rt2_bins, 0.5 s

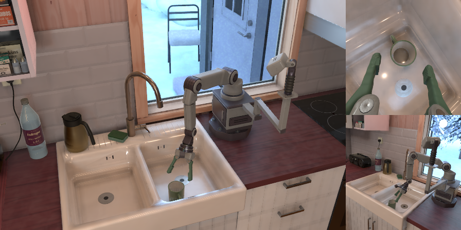R 384 256 133, 37 33 -87, 67 -74 0, 100. Camera 798 1517 1303, -25 -81 -53, -95 30 -2

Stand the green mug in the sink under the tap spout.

0 145 145 87 128 128 129 0
